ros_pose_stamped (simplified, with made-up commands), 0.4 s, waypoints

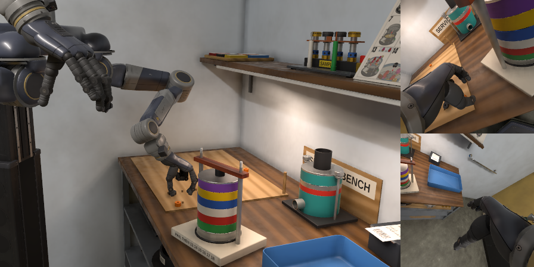R 340 -432 473, 0 0 -100, 100 0 0, 96, tips 15 -12 123, 21 106 124, 4 106 125, -13 107 122, -28 104 102. L 395 136 92, 0 1 -100, -85 -53 0, 42, tips 15 -18 124, 23 -75 126, 6 -75 125, -10 -40 66, -22 -39 60. Base. Camera 683 -1071 589, -18 95 -24, 98 19 2
right_pose: {position: {x: 0.3401, y: -0.4319, z: 0.4735}, orientation: {x: -0.708, y: -0.706, z: 0.000, w: 0.002}}
right_gripper: {position: 0.0960}
right_thumb: {thumb_x: 0.0150, thumb_y: -0.0121, thumb_z: 0.1231}
right_index: {index_x: 0.0211, index_y: 0.1057, index_z: 0.1242}
right_middle: {middle_x: 0.0040, middle_y: 0.1063, middle_z: 0.1253}
right_ring: {ring_x: -0.0125, ring_y: 0.1067, ring_z: 0.1216}
right_little: {little_x: -0.0281, little_y: 0.1044, little_z: 0.1022}
left_pose: {position: {x: 0.3951, y: 0.1361, z: 0.0916}, orientation: {x: -0.875, y: 0.484, z: 0.001, w: 0.002}}
left_gripper: {position: 0.0418}
left_thumb: {thumb_x: 0.0147, thumb_y: -0.0183, thumb_z: 0.1241}
left_index: {index_x: 0.0233, index_y: -0.0748, index_z: 0.1256}
left_middle: {middle_x: 0.0063, middle_y: -0.0754, middle_z: 0.1254}
left_ring: {ring_x: -0.0098, ring_y: -0.0400, ring_z: 0.0662}
left_little: {little_x: -0.0215, little_y: -0.0387, little_z: 0.0595}
base: {forward: 0.0000, left: 0.0000, turn_left: 0.000}

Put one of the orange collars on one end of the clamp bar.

right_pose: {position: {x: 0.3395, y: -0.4302, z: 0.4743}, orientation: {x: -0.708, y: -0.706, z: 0.000, w: 0.001}}
right_thumb: {thumb_x: 0.0149, thumb_y: -0.0120, thumb_z: 0.1231}
left_pose: {position: {x: 0.3656, y: 0.2023, z: 0.0567}, orientation: {x: -0.906, y: 0.424, z: 0.001, w: -0.001}}
left_gripper: {position: 0.0381}
left_thumb: {thumb_x: 0.0152, thumb_y: -0.0204, thumb_z: 0.1237}
left_index: {index_x: 0.0233, index_y: -0.0738, index_z: 0.1251}
left_middle: {middle_x: 0.0062, middle_y: -0.0731, middle_z: 0.1259}
left_ring: {ring_x: -0.0098, ring_y: -0.0399, ring_z: 0.0663}
left_little: {little_x: -0.0213, little_y: -0.0386, little_z: 0.0595}
base: {forward: 0.0001, left: 0.0000, turn_left: 0.000}
